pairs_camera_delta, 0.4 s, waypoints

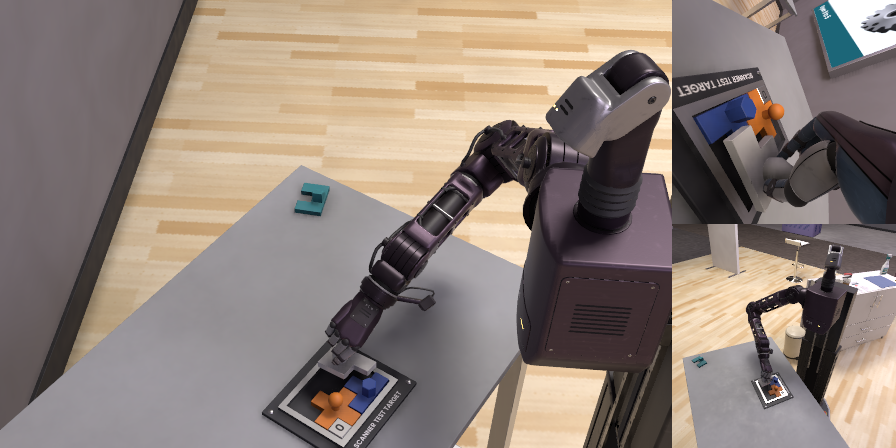R 8 218 1539, -42 60 68, -43 53 -73, 13, tips 13 20 105, 13 54 106, 6 38 53, -9 35 47, -18 35 43. Base. Camera 1282, -1 -72 -69

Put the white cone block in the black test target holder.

position x=+0 y=+9 z=+5 rotation rx=-0.2 ry=+0.3 rz=-0.6 grip=-13 thumb thumb_x=+1 thumb_y=+13 thumb_z=-3 index index_x=+2 index_y=-12 index_z=-4 middle middle_x=+0 middle_y=+0 middle_z=+0 ring ring_x=+0 ring_y=+0 ring_z=+0 little little_x=+0 little_y=+0 little_z=+0 | base forward=+0 left=+0 turn_left=+0.0
